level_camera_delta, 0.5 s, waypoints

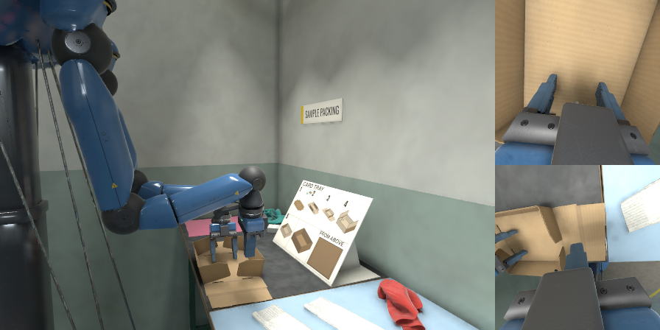R 4 333 826, -3 98 22, 27 22 -94, 0. L -88 444 1056, 6 97 -25, -97 0 -25, 70. Base. Camera 462, 0 10 100, 100 1 0

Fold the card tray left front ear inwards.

R471527441528499510501 L472507493500497501501 B500500500
